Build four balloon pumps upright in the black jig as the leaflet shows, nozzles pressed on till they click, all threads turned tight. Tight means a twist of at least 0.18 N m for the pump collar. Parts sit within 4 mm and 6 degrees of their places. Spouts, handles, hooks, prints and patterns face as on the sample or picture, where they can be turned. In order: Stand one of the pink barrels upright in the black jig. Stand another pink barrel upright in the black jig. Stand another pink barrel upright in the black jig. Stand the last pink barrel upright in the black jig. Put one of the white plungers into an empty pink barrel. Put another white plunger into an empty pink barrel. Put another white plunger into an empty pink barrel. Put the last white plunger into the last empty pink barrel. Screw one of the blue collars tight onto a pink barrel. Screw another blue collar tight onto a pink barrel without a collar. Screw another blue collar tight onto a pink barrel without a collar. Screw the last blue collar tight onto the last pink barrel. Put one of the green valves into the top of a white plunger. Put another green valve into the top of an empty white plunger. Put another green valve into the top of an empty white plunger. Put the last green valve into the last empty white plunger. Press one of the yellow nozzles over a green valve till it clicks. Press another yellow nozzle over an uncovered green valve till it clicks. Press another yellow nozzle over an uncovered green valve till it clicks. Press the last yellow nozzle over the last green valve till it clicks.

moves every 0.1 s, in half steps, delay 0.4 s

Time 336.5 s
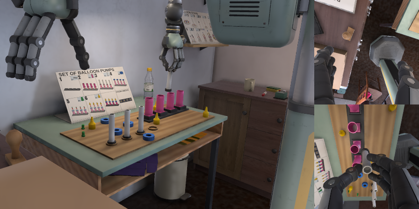C515 R516539554499600499581500442015t500484644i523509645m500516647r477509645e584446565 L454520379500600500547500588126t500576645i523426647m500426647r477426647e472437309

R538506586e517506498
R532520569e504508500
R524528548t500505499m500491497
R513528527
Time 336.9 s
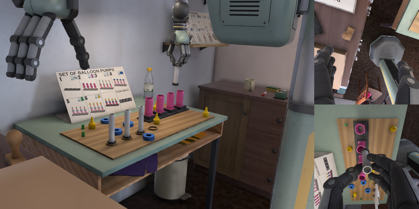C515 R526537577500600497581498442015t500484644i523509645m500516647r477509645e595449564 L454520379500600500547500588126t500576645i523426647m500426647r477426647e472437310

R506522508
R502510499
R501502497
hold
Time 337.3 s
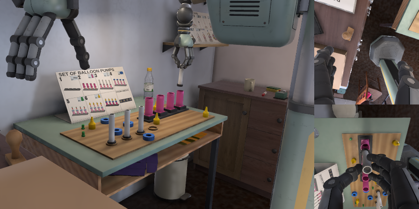C515 R531542588500600497581498442015t500483644i523509645m500516647r477509645e596450564 L454520379500600500547500588126t500576645i523426647m500426647r477426647e472437310

hold
R500504500499500498500
R499510503
R500514500499500498500
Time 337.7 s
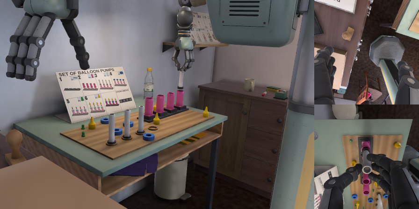C515 R531544589500600498581498442015t500483644i523509645m500516647r477509645e596451564 L454520379500600500547500588126t500576645i523426647m500426647r477426647e472437310

R502516499
R502514499
R502512499
hold
